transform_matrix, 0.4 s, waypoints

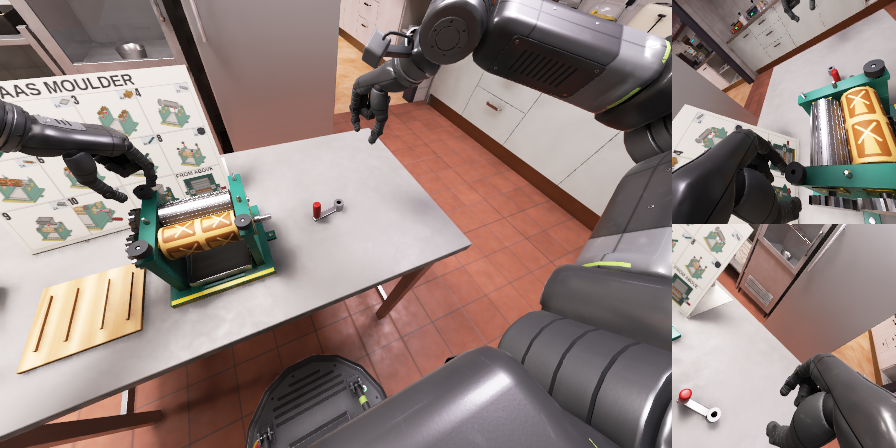R 506 -276 1010, -1 0 -100, 99 16 -1, 21, tips 15 22 124, 15 72 125, 6 44 74, -10 40 66, -21 39 59. L 545 160 959, -1 0 -100, -48 88 0, 19, tips 15 -23 124, 15 -71 125, 7 -43 74, -10 -40 66, -21 -39 59. Base. Camera 144 -34 1263, 52 -29 -80, -40 -91 6
right matrix: -0.163 0.987 -0.009 0.506 0.987 0.163 0.002 -0.276 0.003 -0.008 -1.000 1.010; gripper: 0.021; thumb: 0.015 0.022 0.124; index: 0.015 0.072 0.125; middle: 0.006 0.044 0.074; ring: -0.010 0.040 0.066; little: -0.021 0.039 0.059
left matrix: -0.877 -0.481 -0.006 0.545 -0.481 0.877 0.000 0.160 0.005 0.003 -1.000 0.959; gripper: 0.019; thumb: 0.015 -0.023 0.124; index: 0.015 -0.071 0.125; middle: 0.007 -0.043 0.074; ring: -0.010 -0.040 0.066; little: -0.021 -0.039 0.059
base: 0.000 0.000 0.000

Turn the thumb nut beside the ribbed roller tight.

right matrix: -0.163 0.987 -0.006 0.503 0.987 0.163 0.000 -0.276 0.001 -0.006 -1.000 1.012; thumb: 0.015 0.021 0.125; index: 0.015 0.071 0.125
left matrix: -0.768 -0.640 0.000 0.531 -0.640 0.768 -0.004 0.133 0.003 -0.003 -1.000 0.960; thumb: 0.015 -0.022 0.125; index: 0.015 -0.069 0.125
